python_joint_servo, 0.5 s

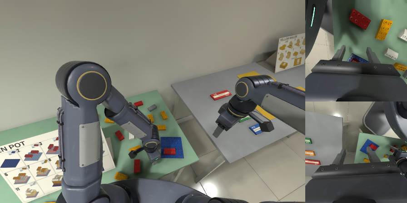R joints -4 0 4 112 -21 72 -26, 348 -243 294, 0 0 -100, -65 76 0, 66. L joints -29 42 4 129 -47 27 20, 292 41 70, 0 0 -100, 85 53 0, 66. Torso joints 507. Base. Camera 51 7 759, 67 7 -74, 10 -99 0
right.servo_j([-0.062, -0.001, 0.067, 1.960, -0.368, 1.250, -0.456])
right.gripper.move(0.066)
left.servo_j([-0.505, 0.738, 0.074, 2.256, -0.818, 0.478, 0.346])
left.gripper.move(0.066)
torso.move(0.507)
base.move(0.000, 0.000, 0.000)

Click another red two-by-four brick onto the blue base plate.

right.servo_j([-0.063, -0.003, 0.068, 1.957, -0.368, 1.255, -0.456])
left.servo_j([-0.342, 0.699, 0.208, 2.340, -1.013, 0.522, -0.193])
torso.move(0.506)
